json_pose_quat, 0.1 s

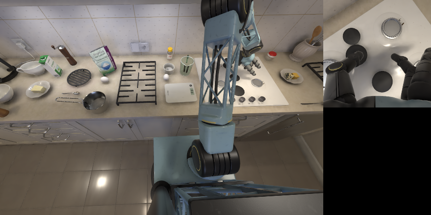R 731 -445 58, 37 -35 -86, -65 -76 3, 80, tips 0 -52 176, 30 124 157, 0 51 178, -30 124 157. Base. Camera 6 200 713, 49 -2 -87, -5 -100 0
{"arm": {"position": [0.731, -0.445, 0.058], "rotation": [0.107, 0.907, -0.328, 0.243], "gripper": 0.080, "thumb": [0.000, -0.052, 0.176], "index": [0.030, 0.124, 0.157], "middle": [0.000, 0.051, 0.178], "ring": [-0.030, 0.124, 0.157]}, "base": [0.000, 0.000, 0.000]}

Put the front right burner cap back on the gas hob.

{"arm": {"rotation": [0.108, 0.907, -0.328, 0.242], "gripper": 0.088, "thumb": [0.000, -0.057, 0.176], "index": [0.030, 0.125, 0.157], "middle": [0.000, 0.055, 0.178], "ring": [-0.030, 0.125, 0.157]}}
